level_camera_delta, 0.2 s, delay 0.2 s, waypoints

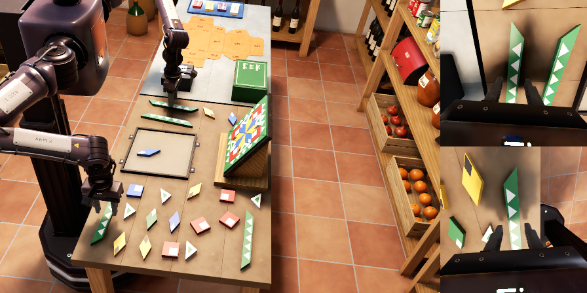R -281 1031 806, 0 100 1, -99 0 13, 43. L -124 1031 1406, 0 100 0, -20 0 -98, 43. Base. Camera 1073, 5 67 74, 100 -7 0

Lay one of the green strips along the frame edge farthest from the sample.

R498510501500500500500 L498499500 B500499500
